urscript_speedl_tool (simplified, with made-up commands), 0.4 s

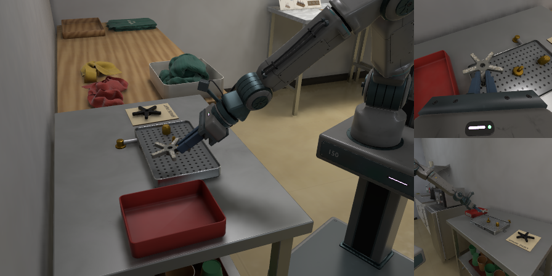R -59 466 814, -75 66 1, 0 -2 100, 11. Camera 561, 0 48 88, 100 0 0

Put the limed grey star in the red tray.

speedl(in_tool([0.004, -0.250, -0.002, 0.39, -0.17, -0.38]), a=5)
rq_move(255)
